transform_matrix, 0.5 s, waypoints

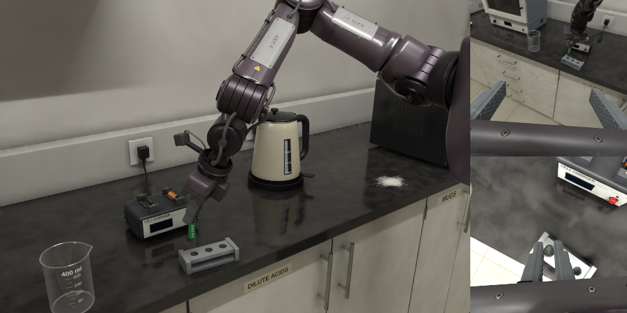R 516 -435 119, 22 -35 -91, -85 -53 0, 13. L 392 80 353, 41 -81 -41, -90 -43 -5, 110. Camera 888 267 538, -53 -77 -34, -82 57 0
right matrix: 0.480 -0.849 0.219 0.516 -0.773 -0.528 -0.351 -0.435 0.414 -0.001 -0.910 0.119; gripper: 0.013
left matrix: 0.140 -0.900 0.412 0.392 -0.389 -0.433 -0.813 0.080 0.910 -0.046 -0.411 0.353; gripper: 0.110

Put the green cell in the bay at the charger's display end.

right matrix: 0.205 -0.974 0.097 0.527 -0.861 -0.227 -0.455 -0.505 0.465 0.010 -0.885 0.156; gripper: 0.010
left matrix: 0.140 -0.900 0.412 0.393 -0.389 -0.433 -0.813 0.080 0.911 -0.046 -0.411 0.353
